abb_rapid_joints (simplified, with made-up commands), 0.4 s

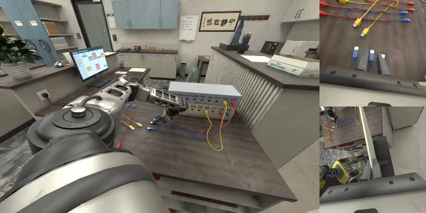R joints 131 65 -121 81 -42 88 -35, 452 -323 329, 4 58 -82, 77 -54 -35, 4. L joints 72 60 -99 81 63 -106 154, 360 505 40, -45 56 -70, 78 62 0, 25. Torso joints 461. Base. Head 55 35. Camera 91 72 502, 47 67 -57, 82 -57 0
T_ROB_R: MoveAbsJ [130.9,65.4,-121.0,81.2,-41.5,88.2,-34.6], v10, fine, tool0;
T_ROB_R: g_MoveTo 3.9;
T_ROB_L: MoveAbsJ [72.1,60.3,-99.0,81.2,63.5,-105.5,153.6], v10, fine, tool0;
T_ROB_L: g_MoveTo 25.0;
Set_torso [461.4];
Set_base [0.0,0.0,0.0];
Set_head [55.1,35.0];

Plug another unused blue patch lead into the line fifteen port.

T_ROB_R: MoveAbsJ [130.9,65.3,-120.9,81.0,-41.2,88.6,-34.5], v10, fine, tool0;
T_ROB_R: g_MoveTo 0.0;
T_ROB_L: MoveAbsJ [69.2,58.9,-98.9,78.7,63.0,-102.0,154.2], v80, fine, tool0;
